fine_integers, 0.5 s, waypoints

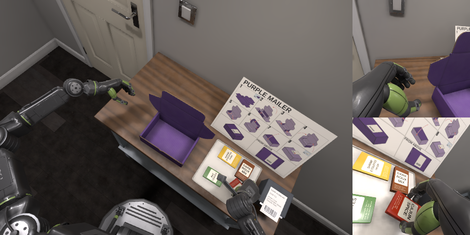R 416 -376 911, 0 -3 -100, 82 -57 1, 51, tips 15 14 124, 24 79 126, 6 79 125, -10 42 56, -22 42 51. L 594 215 1009, -3 -70 -71, -97 19 -15, 34, tips 15 -22 124, 21 -72 125, 4 -71 125, -12 -72 121, -27 -74 110. Base. Camera 219 -92 1810, 41 9 -91, 35 -93 7
41582,-37559,91087,27684,14401,-244,5063,1528,1367,12438,2399,7936,12569,636,7924,12539,-1031,4177,5619,-2179,4156,5114,59448,21461,100858,15451,-20009,7915,3426,1471,-2212,12427,2090,-7156,12538,385,-7118,12493,-1241,-7193,12142,-2747,-7356,10953,0,0,0

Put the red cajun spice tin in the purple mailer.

42413,-34140,94210,27027,15611,-235,3571,1558,2538,12324,2303,7332,12487,612,7304,12420,-1051,4200,5588,-2116,4076,5196,59454,21449,100857,15453,-20015,7916,3436,1484,-2189,12429,2087,-7161,12536,388,-7124,12490,-1238,-7198,12138,-2755,-7371,10954,-1,9,-1
